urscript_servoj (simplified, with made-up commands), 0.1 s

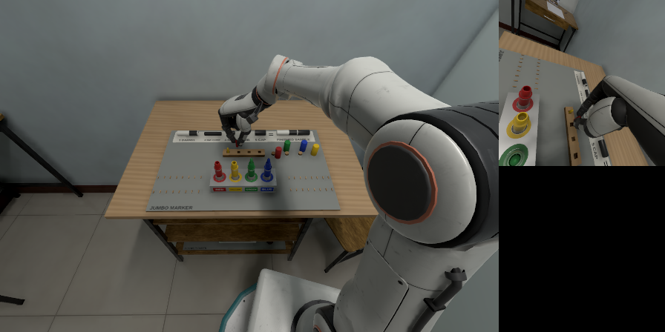R joints -27 11 103 24 52 -81, 529 359 912, 0 1 -100, 32 95 0, 0, tips 22 54 177, 23 80 178, 9 63 93, -14 59 83, -31 58 75. Torso joints 374. Camera 16 177 1435, 61 16 -78, 26 -97 0
servoj([-0.4629, 0.1964, 1.7904, 0.4201, 0.9061, -1.4097])
rq_move(255)
set_thumb([0.022, 0.054, 0.177])
set_index([0.023, 0.080, 0.178])
set_middle([0.009, 0.063, 0.093])
set_ring([-0.014, 0.059, 0.083])
set_little([-0.031, 0.058, 0.075])
set_torso([0.374])

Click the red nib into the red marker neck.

servoj([-0.5036, 0.0959, 1.8247, 0.3505, 0.9480, -1.3219])
set_thumb([0.022, 0.058, 0.175])
set_index([0.024, 0.076, 0.177])
set_little([-0.030, 0.058, 0.076])
